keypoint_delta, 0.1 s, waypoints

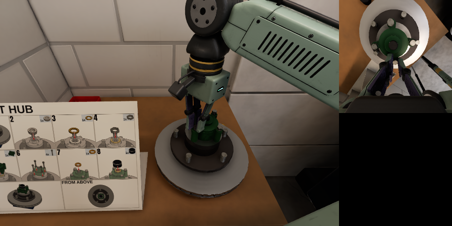R 70 279 290, 1 100 0, 64 0 -77, 12. Base. Camera 489, 0 64 76, 100 0 0

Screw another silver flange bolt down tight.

R500499500504500498493500502 B500500500
